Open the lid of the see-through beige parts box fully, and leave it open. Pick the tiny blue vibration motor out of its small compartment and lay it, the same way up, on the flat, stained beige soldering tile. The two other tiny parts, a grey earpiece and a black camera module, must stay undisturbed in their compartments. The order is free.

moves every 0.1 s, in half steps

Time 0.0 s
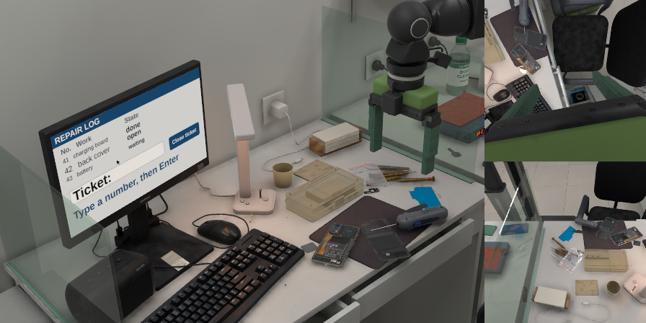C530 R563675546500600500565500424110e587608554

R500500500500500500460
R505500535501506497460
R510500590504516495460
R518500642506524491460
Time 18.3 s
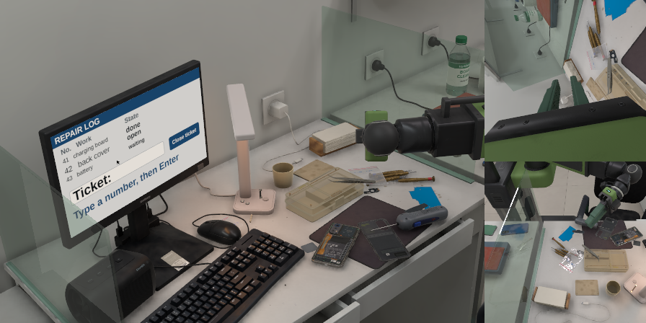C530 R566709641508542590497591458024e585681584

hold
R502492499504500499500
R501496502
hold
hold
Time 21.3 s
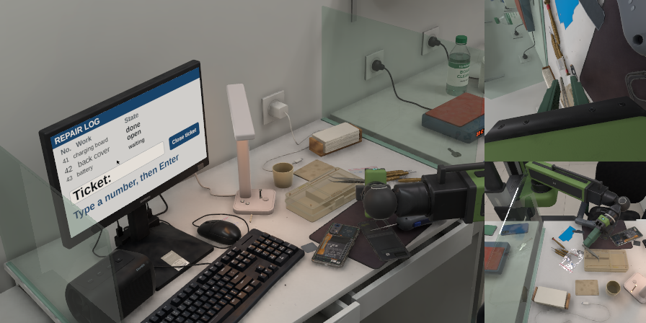C530 R566747643508539592497592461024e586721583

R501500538
R502500528
hold
R502498506
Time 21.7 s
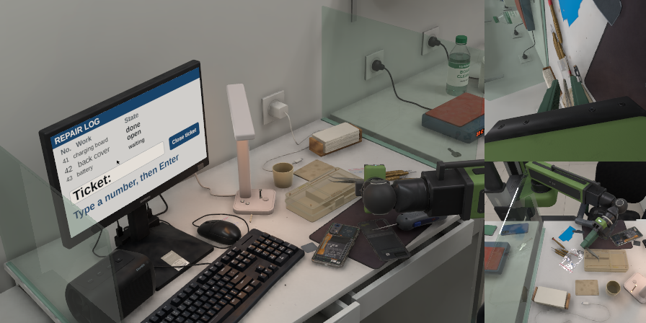C530 R567747647508539592497592461024e586721587

R499498503500500500494
hold
R500500500500500500494
R500500500
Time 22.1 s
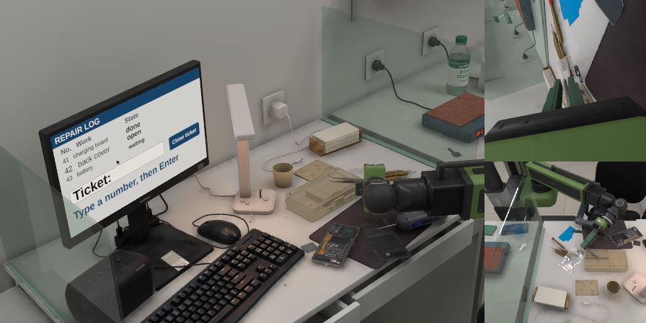C530 R567747647508539592497592461014e586721588

R500500500500500500495
hold
hold
hold
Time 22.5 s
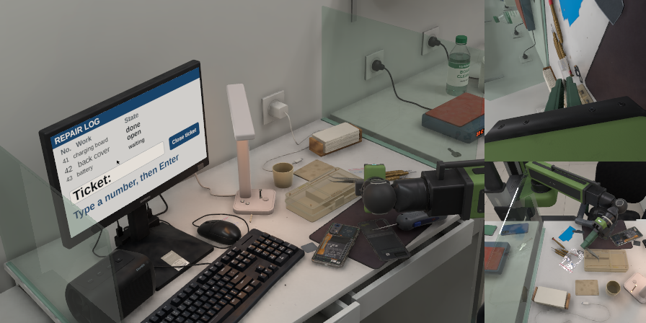C530 R567747647508539592497592461008e586721588

R500500500500500500497
hold
R500500500500500500505
hold
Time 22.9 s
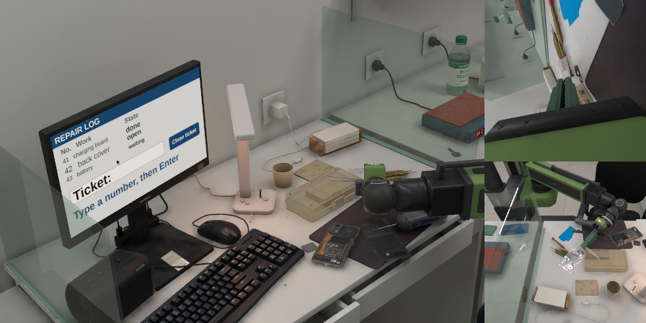C530 R567747647508539592496592461005e587721588

R500500500500500500497
hold
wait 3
R499500498499500498504
hold
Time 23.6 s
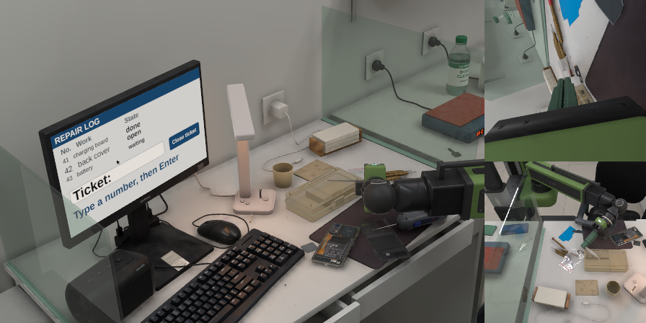C530 R567747647508539592496592461001e587721588

hold
hold
R500500500
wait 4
R500496500
R500486500e502484499
R500470500e502470499
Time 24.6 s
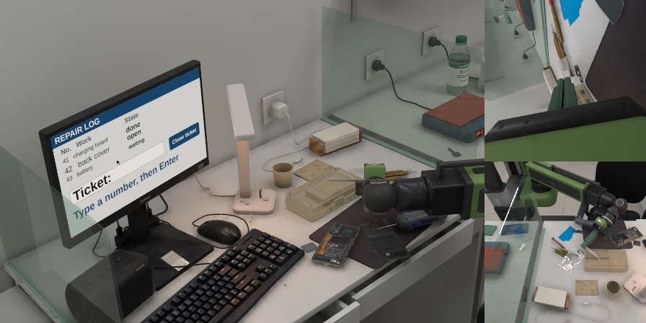C530 R567746647508539592497592461001e586720588

R500452500e502456499
R500438500e502444499
R500424500e502440496
R500424500e502438496
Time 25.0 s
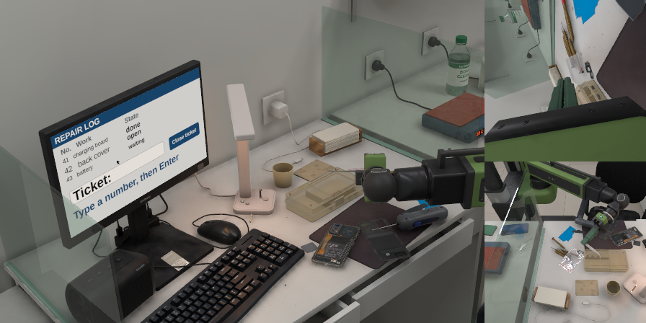C530 R567738647508539592497592461001e586712588

R500428500e501438497
R500428500e502438499
R500432500e502438499
R500430500e502438499
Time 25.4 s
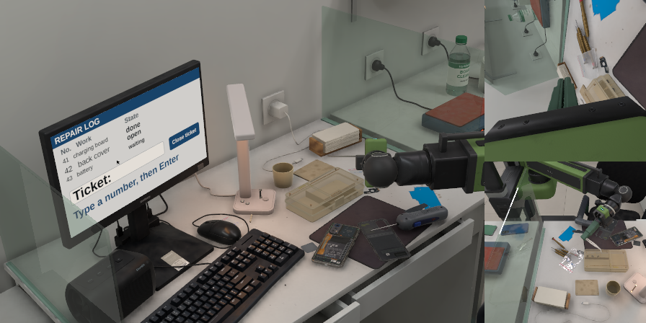C530 R567727647508538592497593462001e586702587

R500432500e502438499
R500432500e502438499
R500432500e502438499
R500430500e502438499
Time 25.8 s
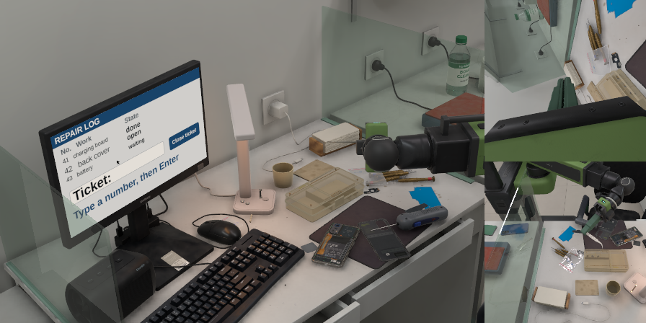C530 R567718647508538592497593462001e586692587

R500434500e502438499
R500442500e501438502
R500456500e501450502
hold
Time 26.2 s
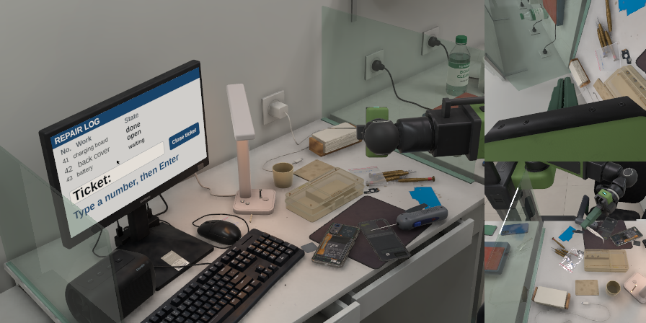C530 R567708647508539592497592461001e586682588

hold
hold
hold
R500532493486500500500
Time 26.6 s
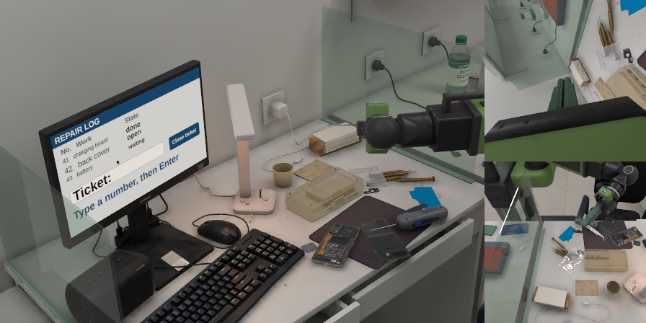C530 R567707647508540592497592461001e586681588

R500564486471500503500
R499588477456498503500
R498596472452496504500
R497598471449492503500
